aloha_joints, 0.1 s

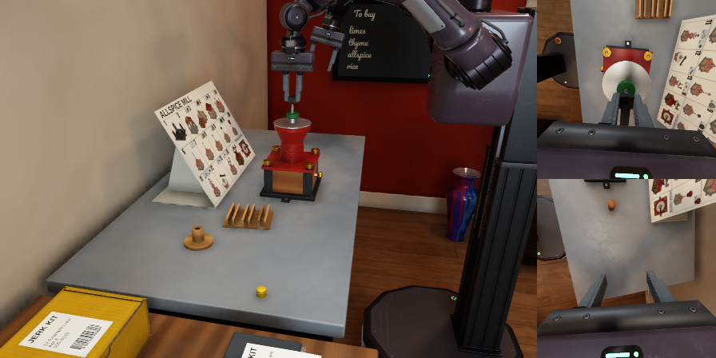R joints 144 66 -122 110 -81 24 -135, 478 -297 302, 24 20 -95, 97 -5 24, 64. L joints 135 17 -125 91 -70 42 67, 510 94 277, 0 0 -100, 100 -2 0, 21. Torso joints 703. Base. Camera 319 1282 553, 20 -90 -40, -98 -21 -1
[2.361, 0.294, -2.187, 1.595, -1.213, 0.732, 1.178, 0.19, 2.512, 1.153, -2.137, 1.916, -1.417, 0.421, -2.354, 0.58, 0.703, 0.000, 0.000, 0.000]

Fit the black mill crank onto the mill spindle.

[2.350, 0.297, -2.188, 1.597, -1.204, 0.723, 1.171, 0.00, 2.512, 1.153, -2.137, 1.917, -1.417, 0.421, -2.354, 0.58, 0.703, 0.000, 0.000, 0.000]
